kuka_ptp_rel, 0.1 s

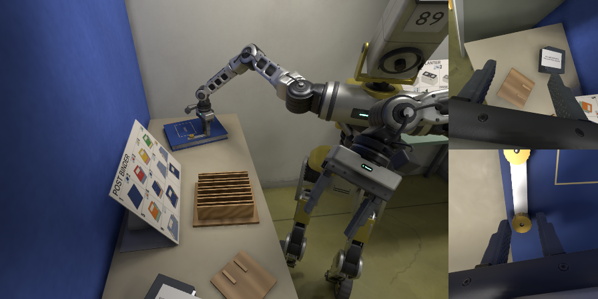R joints 68 132 -124 73 127 -50 136, -97 -678 867, 0 0 -100, -57 -82 0, 34. L joints 131 5 -114 85 98 -51 -94, 532 -84 1179, 60 -28 -75, -4 -95 32, 70. Torso joints 438. Base. Camera 864 -137 1540, -74 -34 -59, -40 92 -2

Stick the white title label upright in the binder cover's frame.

R: PTP_REL {A1 -1.54, A2 0.89, A3 2.44, A4 1.74, A5 -0.83, A6 -0.83, A7 -1.99}
